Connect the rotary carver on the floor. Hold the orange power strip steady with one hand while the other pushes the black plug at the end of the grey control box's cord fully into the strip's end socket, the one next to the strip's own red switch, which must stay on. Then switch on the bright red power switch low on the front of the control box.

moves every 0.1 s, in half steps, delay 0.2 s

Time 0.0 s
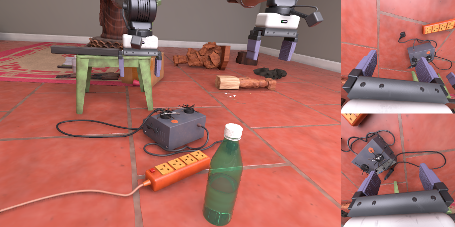C523 R481540412500600500403500477094e449471483 L571521403500600500403500477094e567468484

hold
R500506500 L500506500
R500518500e500518500 L500518500e500518500
R500530500e500534500 L500530500e500534500
R499532502e499538502 L500532500e500538500
R499520502e499524502 L500520500e500524500
R500508500 L500508500
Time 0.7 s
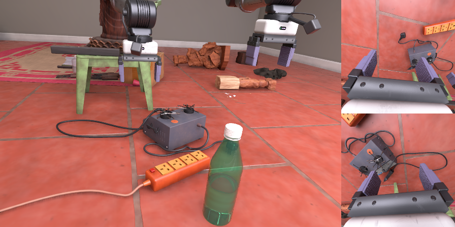C523 R481544411500600500403500477094e449474483 L571525403500600500403500477094e567471484

hold
hold
hold
hold
B502500497
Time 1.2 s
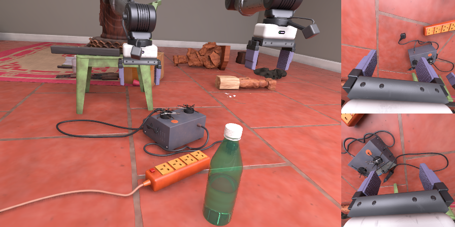C523 R481546411500600500403500477094e449477483 L571527403500600500403500477094e567474484

B508500488
B516500474
B525500460
B533500448
B540501438
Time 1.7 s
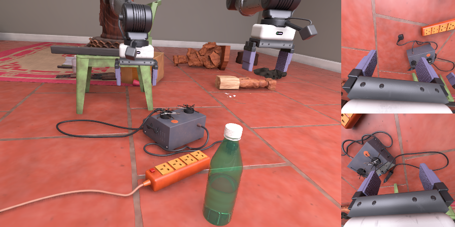C523 R477546410500600500402500482094e449477482 L567527397500600500402500482094e567474479

B545504430
B548507425
B549509423
B548512424
B545514427
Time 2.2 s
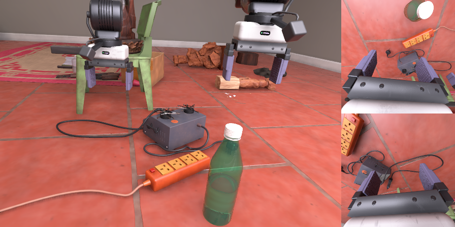C523 R461546396500600500400500506094e451477475 L544527362500600500400500506094e565474445

B540515433
B534515442
B527513452
B519511464
B511507478
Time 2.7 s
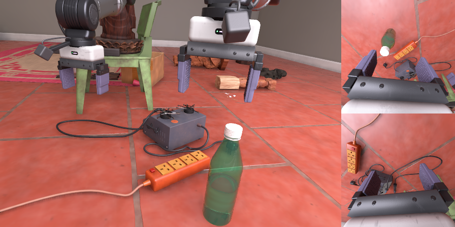C523 R447546388500600500405500531094e457477467 L520527334500600500405500531094e559474409

B505503491
hold
hold
hold
hold
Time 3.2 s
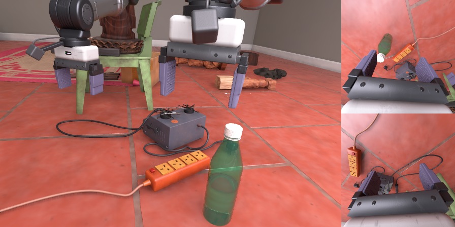C523 R445546388500600500407500536094e459477465 L515527330500600500407500536094e557474399

hold
R513502488497492501500 L519516524501490503497
R524506481493484502494 L540532553504480506492
R538510478491478501500 L560548580508474507500
R545512476491474501491 L569554590507470509492
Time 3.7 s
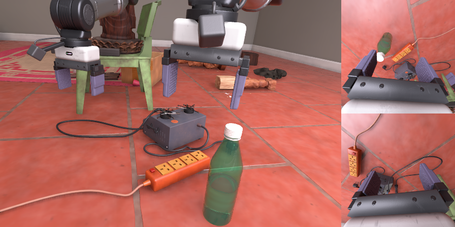C523 R446546386499600498405500532094e459477465 L517529333499600501405498531094e558475401

R549512467489470502500 L571556595507468509500
R547512460487468501495 L567554589507468509495
R548512458487466501500 L566554587509468510500
R550512459487466501500 L567554589509468510496
R553512460485466499500 L569554590507468509500
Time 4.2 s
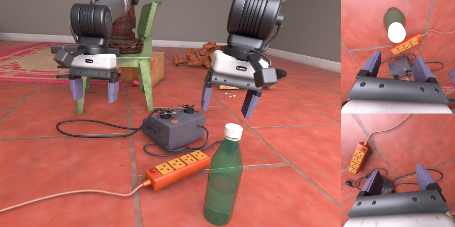C523 R459549378500599489400501507080e460477461 L534543357489599506401489503077e568477425

R555512463486468497500 L568556592507466509495
R549512465486468497500 L568556592509466510500
R546510464488470498500 L567554589509468510496
R543510465489472496500 L568554587507468509500
R542508469489474496500 L567554585507468509496
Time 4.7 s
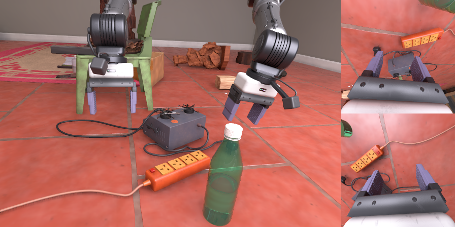C523 R472553368506597477403501476080e461477454 L552558381478597509406481472064e575473445

R538508474491476496500 L559558577507468509500
R534508478493480497500 L543562563505470508500
R527506478493482497500 L518564539504476508500
R520504482494486498500 L498558512502482505500
R509502486496492499500 L492536499501490503500
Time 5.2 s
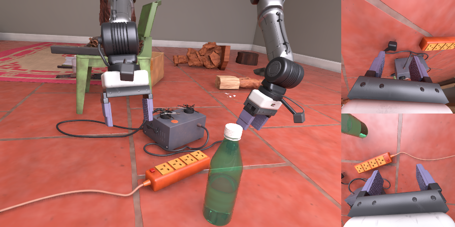C523 R483555361515595471410501456080e461476446 L567573401467594507420476446060e580470454

L495512496
R502500501500500500500
L503500503
L502504505
L498524510496498505500
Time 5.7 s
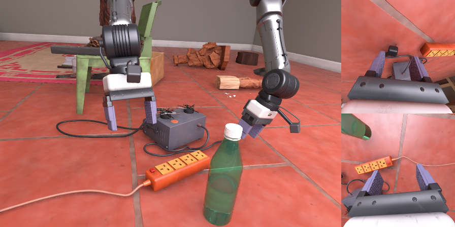C523 R485556358517594470413500451080e461476444 L566580401465594505424475441060e578472449

L494544517493498508500
R498500499 L491554518493498506500
L488552515496498505500
L486542508497500501500
L489530502500500500460
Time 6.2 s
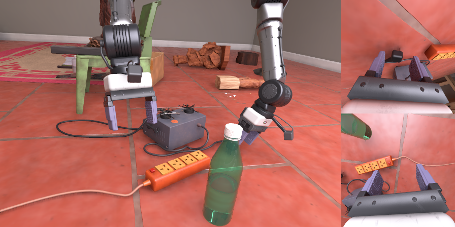C523 R485556359517594470413500451080e461476444 L564589405461592501426469441060e578473443

L494516500500500500460
L498506499500500500460
L502500501501500498460
L502500501501500498460
L499500502500500500461
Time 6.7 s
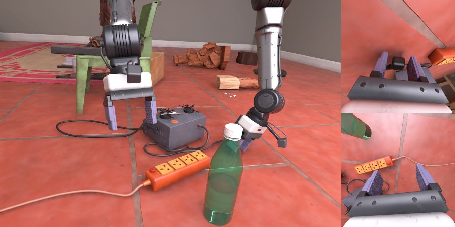C523 R485556359517594470413500451080e461476444 L562595405460592500426468441044e576476434

hold
hold
L500496500500504500500
L501472503501520498500
L502444505504540495500
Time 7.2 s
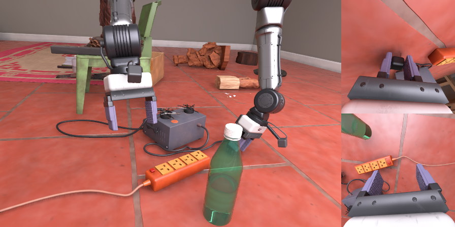C523 R485556359517594470413500451080e461476444 L562594405461592500426469441031e576476434

L499424508505558491500
L498416506504568489500e528478562
L494420504501572485500
L490430503500572487500
L490436503500574487500
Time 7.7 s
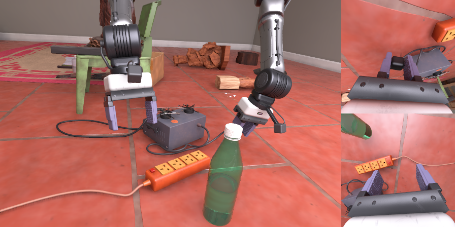C523 R485556359517594470413500451080e461476444 L562578406472594518405476479031e582472448

L490436503501574485500
L489440502499574485500
L480444501499572487500
L454448498498572489500
L423452495496570488500
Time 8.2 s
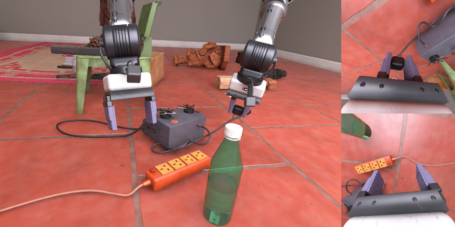C523 R484556359517594470413500451080e461476444 L558561406499597526411487543031e590469452

L407462493493564489500
L403470491493556491500
L417476493494548493500
L436480495495538496500
L465488497499520497500
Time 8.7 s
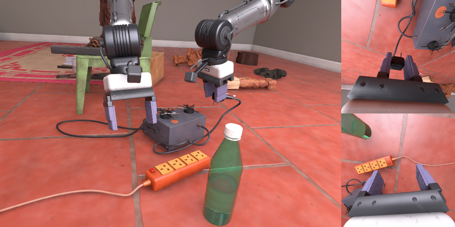C523 R484556359517594470413500451080e461476444 L537551405521597515448498586031e586472446

hold
hold
L502500501500500500500
L500500500
B501500496
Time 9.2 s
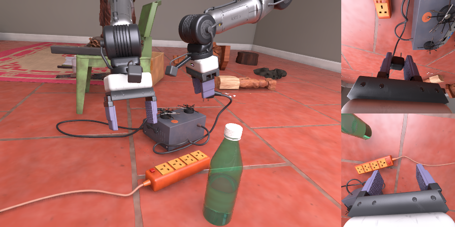C523 R485556359517594470413500451080e461476444 L530549404524597511460500592031e581473443

B502501490
B504503482
B506504474
B509506465
B511508458
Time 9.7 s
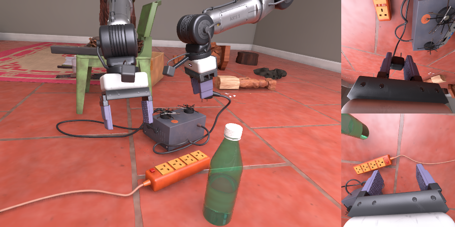C523 R481556359516594470411500454080e461476445 L529549403524597510463500593031e581473440

B512509452
B513511446
B514513440
B516515434
B517517430
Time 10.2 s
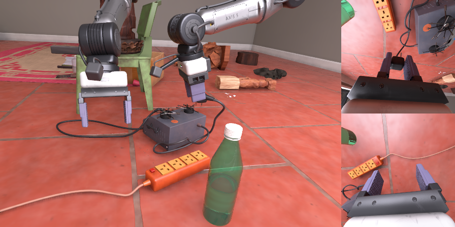C523 R468556359510594467404500470080e463476447 L522549394525597506480499598031e581473423

B517520426
B517522422
B517524418
B515525417
B514527415
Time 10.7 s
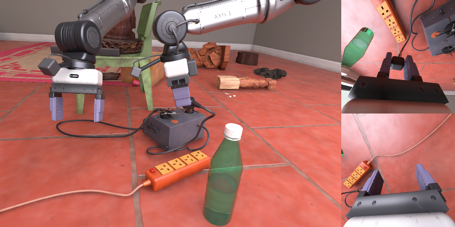C523 R451556362501594466400500497080e469476449 L512549381526596498507500600031e576473395

B513529415
B511530414
B509529415
B507529416
B504529419
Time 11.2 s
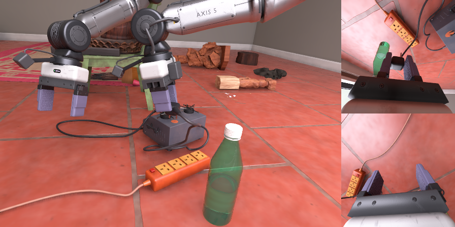C523 R438556371490594467404500528080e481476448 L502549370524596490538500593031e567473364

B503527422
B502525425
B499523429
L497500501 B498522434
B498520440
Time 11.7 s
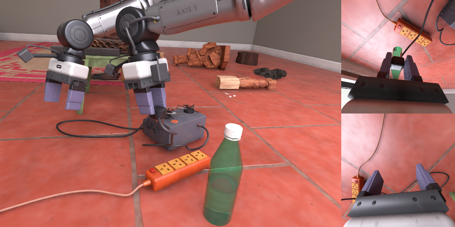C523 R433556384481594471416500555080e496476445 L495549364521596484563500578031e554473339

B497517446
B497514453
B497512460
B497509466
B498507473
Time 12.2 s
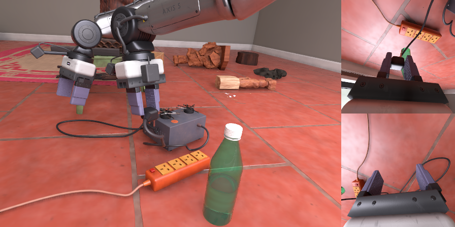C523 R435556394476594475429500571080e509476441 L491549363517596480577500564031e543473325

B499505482
B499503490
hold
hold
hold
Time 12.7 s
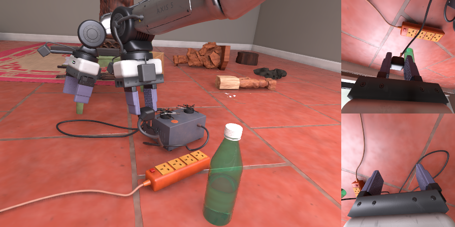C523 R436556398474594477435500576080e515476439 L490549363515597479582500558031e538473321

R531498514 L518508509500496500500
R565498526500502500500 L533516514499490502500
R598500541 L548520520499488502500
R615500547500502500497 L554520522501488503500
R616498550500502500500 L550520521501488503500
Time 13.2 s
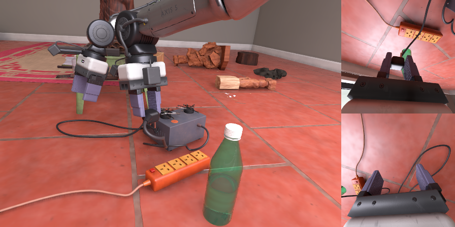C523 R444555402474594478435500576080e522477442 L493551365515597479579501562031e540473322

R611498546500502500496 L542520520499486504500
R607498544500502500500 L536522518499486504500
R611498541500502500500 L535526515501488503500
R618498533500502500500 L533534514501490503500
R622500522500502500500 L527540512499490502500
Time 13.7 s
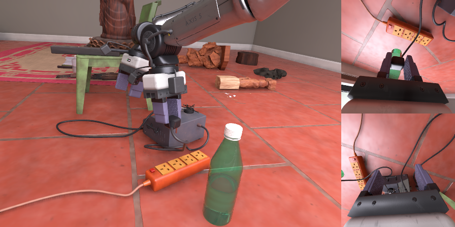C523 R474554414473594478437500577076e550475454 L505557370515597481571503571031e546471327

R621504507500502500500 L516546508500492500500
R617506495500502500500 L503548503
R613508478500504500500 L493548497500498500500
R610514464 L487546495500500500500
R602526449500502500500 L481538493500514500500
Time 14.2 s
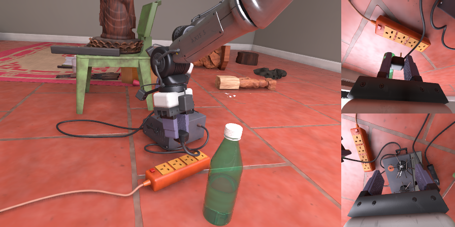C523 R506555418473594479438500579076e574465459 L510569373516597482566503575031e544471332

R593538439500502500500 L472528489500528500500
R575548425500502500500 L464520487500532500500
R555558416500504500500 L464514487500530500500
R535562419 L476506491500518500500
R524562430
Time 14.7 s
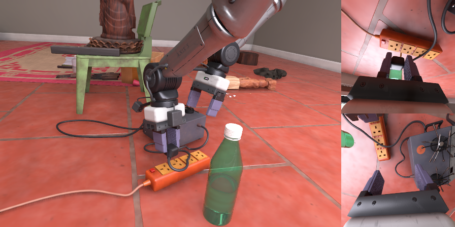C523 R530564402472594479440500580076e587459444 L504577370512597479579503562031e534474334

R511560453 L500500500
R501552475501502498500
R494530493
L499500504
R499502502
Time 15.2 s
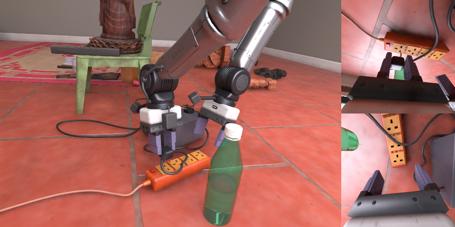C523 R534580388472594480442500581076e576463422 L502578369511597478582504558031e532475333

hold
hold
hold
hold
hold
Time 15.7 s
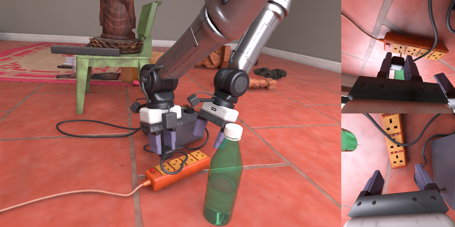C523 R534580388472594480442500581076e574463421 L502578369511597478582504558031e532475333

hold
R499500502
hold
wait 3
Re501502509
Re500504517
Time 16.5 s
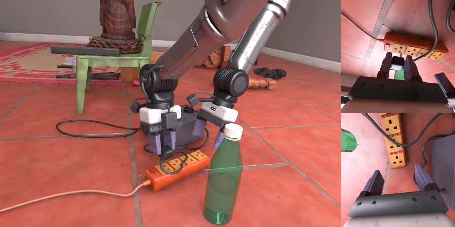C523 R534580389472594480442500581076e574463421 L502578369511597478582504558031e532475333

Re499506521
R498504499500500500497e492508516
R493522495e472514496 L500506500502502501500
R486532491e453516476 L498510499
R489522489e464512487 L496508499
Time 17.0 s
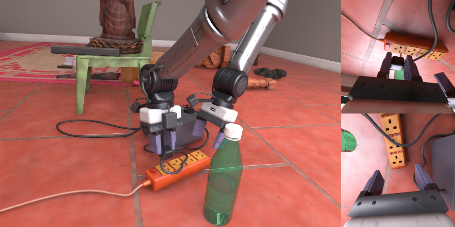C523 R533581389472594480441500581076e574465425 L502578370511597479582504558031e532475333

R496508494e484508509
Re496508522
Re495510526 L505500504
R503500503e493510530
Re490510533
